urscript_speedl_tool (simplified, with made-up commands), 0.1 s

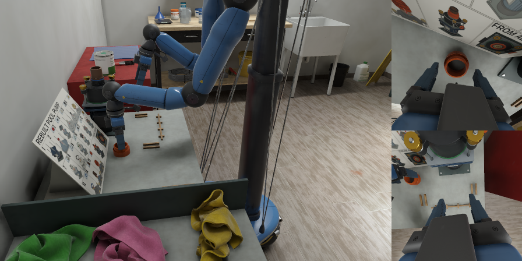R -258 491 1302, -31 95 -8, -26 -1 97, 58. L -312 662 1045, 0 100 0, -34 0 94, 86. Base. Camera 724, 1 50 86, 100 -1 0

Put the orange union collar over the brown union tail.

right: speedl(in_tool([0.000, 0.000, 0.000, 0.00, 0.00, 0.00]), a=5)
right: rq_move(97)
left: speedl(in_tool([0.001, 0.000, 0.108, 0.00, 0.00, 0.00]), a=5)
left: rq_move(23)
set_base([0.000, 0.000, 0.00])
